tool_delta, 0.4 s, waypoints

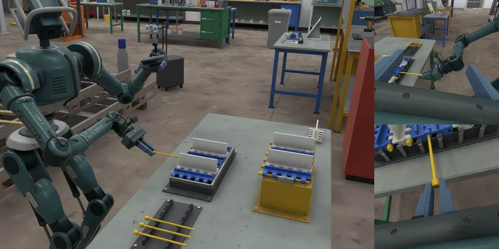R -131 667 1346, 79 54 -29, -35 0 -94, 11. L -164 390 1620, -16 11 -98, -96 22 19, 110. Base. Camera 709, 1 37 93, 100 -2 0

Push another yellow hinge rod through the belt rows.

R534498553500501501489 B500500500
